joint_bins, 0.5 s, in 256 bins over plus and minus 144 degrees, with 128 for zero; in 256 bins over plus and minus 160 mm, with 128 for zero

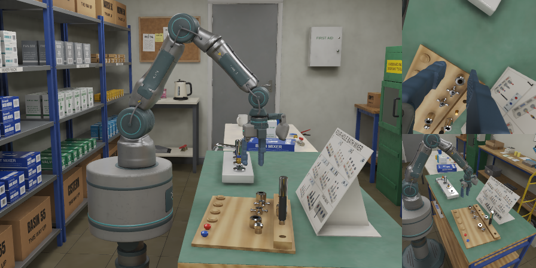R joints 8 24 114 2 41 69, 515 -62 138, 2 2 -100, 98 21 3, 47. Torso joints 175. Base. Camera 395 -1672 528, -6 98 -17, 100 6 0

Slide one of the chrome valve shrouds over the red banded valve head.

134 133 125 128 127 123 134 128 128 128 128
